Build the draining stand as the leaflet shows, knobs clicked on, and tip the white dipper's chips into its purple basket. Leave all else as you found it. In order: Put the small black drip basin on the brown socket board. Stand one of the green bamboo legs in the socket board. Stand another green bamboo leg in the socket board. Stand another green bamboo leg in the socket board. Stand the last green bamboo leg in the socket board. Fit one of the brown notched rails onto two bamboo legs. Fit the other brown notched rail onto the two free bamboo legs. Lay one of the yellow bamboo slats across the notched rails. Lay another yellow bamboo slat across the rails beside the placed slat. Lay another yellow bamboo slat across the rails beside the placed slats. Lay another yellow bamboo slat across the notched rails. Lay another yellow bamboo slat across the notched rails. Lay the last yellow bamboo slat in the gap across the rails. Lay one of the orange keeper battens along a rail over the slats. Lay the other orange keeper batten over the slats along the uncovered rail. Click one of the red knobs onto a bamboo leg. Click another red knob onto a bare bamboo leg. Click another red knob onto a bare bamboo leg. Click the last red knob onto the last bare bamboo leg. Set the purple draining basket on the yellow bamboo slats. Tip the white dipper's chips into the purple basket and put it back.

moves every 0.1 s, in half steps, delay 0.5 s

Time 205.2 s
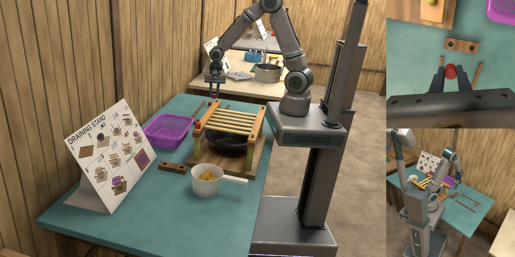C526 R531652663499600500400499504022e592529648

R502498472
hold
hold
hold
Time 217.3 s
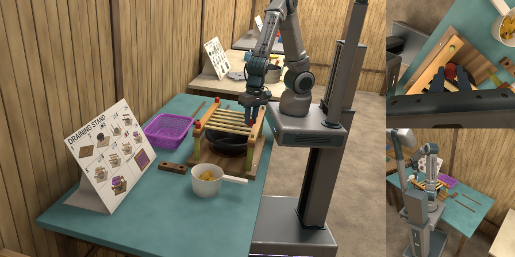C526 R563641547500600500411500453022e591530612

hold
R498512501
R498526501
R500528500
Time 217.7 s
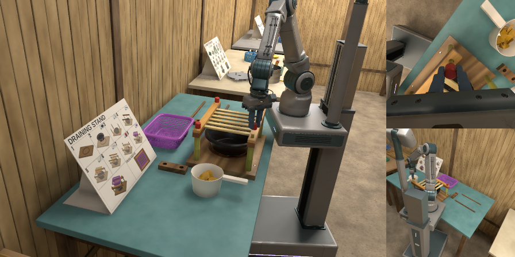C526 R564641544500600500411500454022e590530610

R500522500
R501516502
R501518502
R500520500
R500524500
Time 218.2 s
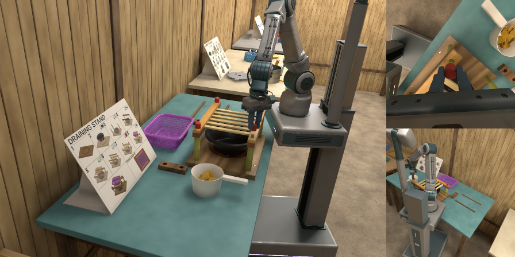C526 R564644544500600500411500454022e588532609

R500524500
R500522500e482510495
R501520502e485510498
hold
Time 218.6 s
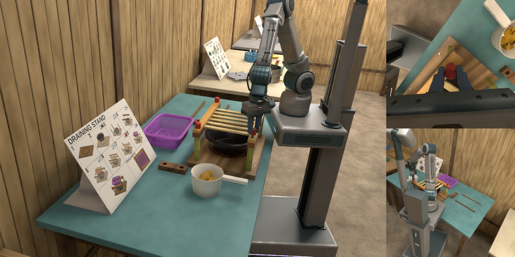C526 R564648544500600500411500454022e587533608

R500508500
R501498502
R498494501
R498490501
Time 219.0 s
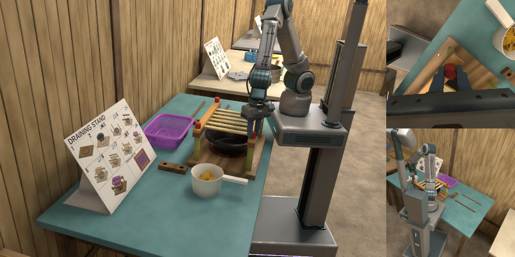C526 R564650544500600499411499454023e585534607

hold
hold
hold
R501502502
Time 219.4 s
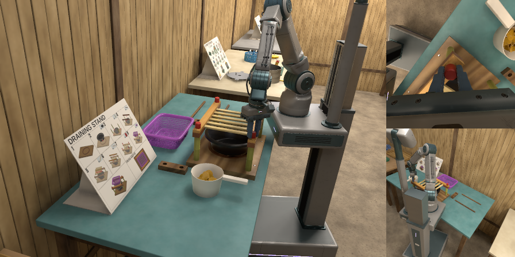C526 R564651544500600500411500454022e585534607

R501504502
R500506500
R500506500
hold
hold
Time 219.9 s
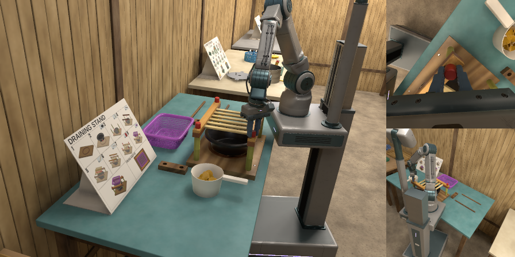C526 R564650544500600500411500454022e585534607

R501502502500500500516
hold
hold
hold
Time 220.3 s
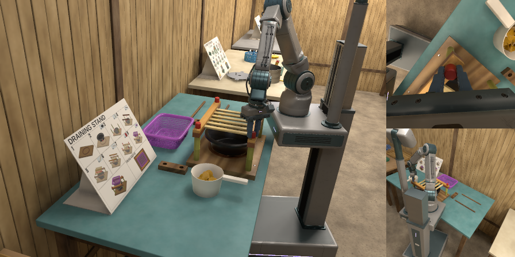C526 R564651544500600500411500454022e585534607

hold
hold
R498482501
R498462507
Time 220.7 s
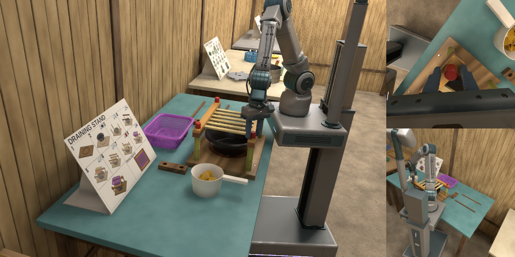C526 R564651544500600500411500454038e585534607

R498448531
R499448559
R497466585
R496488596
R495504597
R495506592
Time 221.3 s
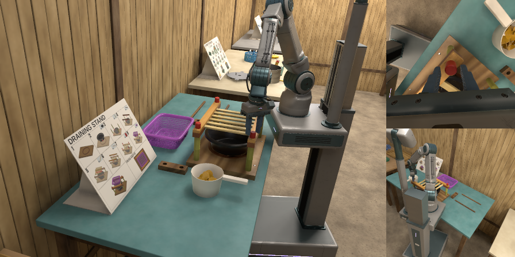C526 R564645546500600500411500454038e589531611

R498504574
R498502549
R498502525
hold
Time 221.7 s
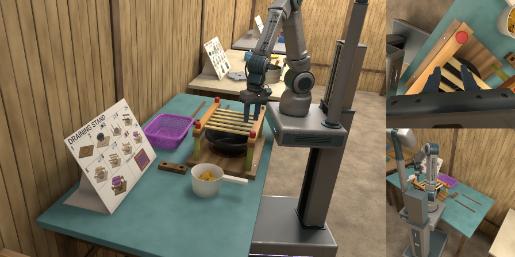C526 R563641564500600499411499454038e600525620

hold
hold
B496500500
B486500500
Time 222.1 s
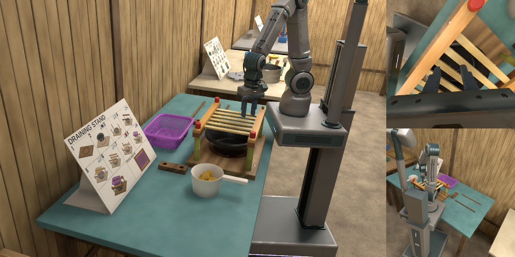C526 R563642576500600500411499453038e606523624

B471500500
B456500500
B444500500
B439500500
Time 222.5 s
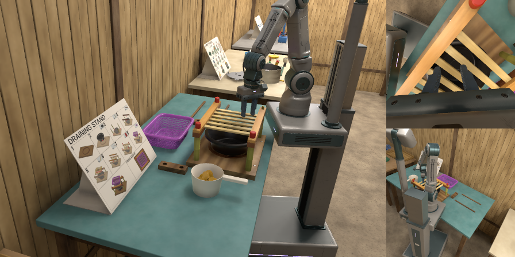C526 R563642576500600500411500454038e606523624

B438500500
B443500500
B451500500
B465500500
